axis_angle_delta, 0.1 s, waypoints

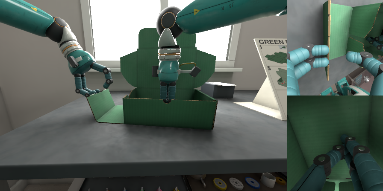R 536 -33 31, 10 -2 -100, -99 11 -10, 0, tips 0 21 141, 12 18 156, -12 18 157. L 552 186 75, -1 -55 -84, -3 -84 55, 27, tips 0 27 130, 12 -17 127, -12 -18 127. Base. Camera 188 9 153, 97 9 -23, 9 -100 0

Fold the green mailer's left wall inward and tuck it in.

right position: 0.1 0.0 -1.3; rotation: 0.40 -0.88 -0.26 0.4; thumb: 0.0 1.0 -0.7; index: 0.0 -1.4 -0.4; middle: 0.0 -0.3 0.0
left position: -0.1 -0.7 -1.4; rotation: 0.99 0.07 -0.09 3.7; gripper: 1.4; thumb: 0.0 -1.1 0.0; index: 0.0 0.6 0.4; middle: 0.0 0.6 0.3
base: 0.0 0.0 0.1
